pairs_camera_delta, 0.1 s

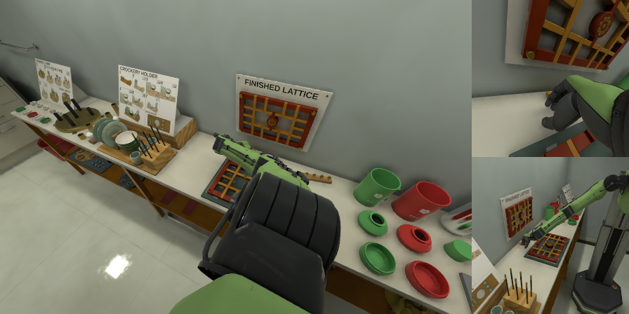R 32 -21 957, 3 43 90, 90 -39 16, 23, tips 15 28 125, 24 66 125, 7 66 125, -10 40 66. Base. Head -65 48. Camera 746, 0 -67 -74

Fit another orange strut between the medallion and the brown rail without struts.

position x=+21 y=-13 z=+8 rotation rx=+2.6 ry=+7.2 rz=+12.4 grip=+1 thumb thumb_x=+0 thumb_y=+0 thumb_z=+0 index index_x=+0 index_y=+0 index_z=+0 middle middle_x=+0 middle_y=+0 middle_z=+0 ring ring_x=+0 ring_y=+0 ring_z=+0 | base forward=+0 left=+0 turn_left=+0.0 | head pan=+0.2 tilt=+0.0
